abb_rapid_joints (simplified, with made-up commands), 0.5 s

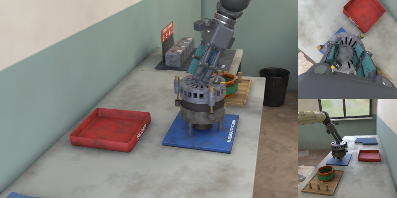R joints 122 44 73 113 90 73 60, 752 -122 958, 44 7 -90, 15 -99 0, 42. Torso joints 431. Camera 893 836 1318, 1 -91 -41, -100 2 -6
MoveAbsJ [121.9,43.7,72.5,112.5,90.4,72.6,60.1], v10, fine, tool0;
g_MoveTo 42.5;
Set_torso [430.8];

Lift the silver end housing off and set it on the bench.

MoveAbsJ [122.6,43.7,74.1,111.6,91.8,74.3,59.0], v50, fine, tool0;
g_MoveTo 32.6;
